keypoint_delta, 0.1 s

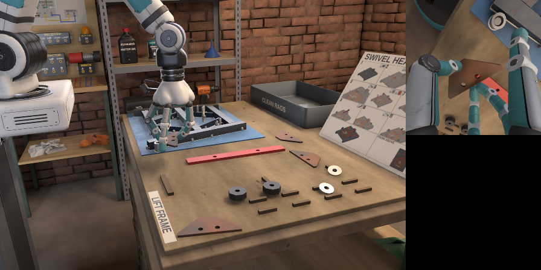R -83 299 859, -1 100 -2, 100 1 6, 29, tips 0 -44 144, 96 -31 143, 7 10 143, -5 10 143, -94 -31 143. Base. Camera 394, -1 33 94, 100 4 0

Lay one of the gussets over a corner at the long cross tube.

R492500548515499490482500508t500523492i505499497m490486489r509485488l500500500
